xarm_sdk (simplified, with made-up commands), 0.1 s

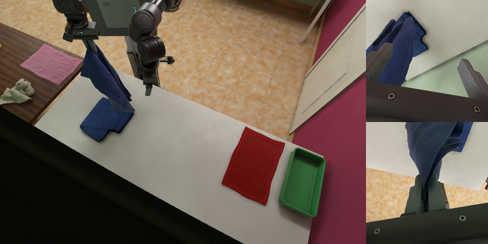R 485 -60 643, 0 0 -100, -2 -100 0, 6. L 612 168 580, -11 -23 -97, 98 12 -14, 98. Base. Camera 1158 307 1272, -45 2 -89, 2 100 1
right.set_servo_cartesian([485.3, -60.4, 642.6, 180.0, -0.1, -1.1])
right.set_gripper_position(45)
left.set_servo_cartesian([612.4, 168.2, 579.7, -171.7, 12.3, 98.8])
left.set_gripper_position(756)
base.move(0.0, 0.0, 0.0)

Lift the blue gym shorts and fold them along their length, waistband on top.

right.set_servo_cartesian([479.8, -61.2, 643.5, 180.0, -0.1, 8.4])
right.set_gripper_position(39)
left.set_servo_cartesian([610.7, 165.1, 581.4, -169.8, 13.5, 97.2])
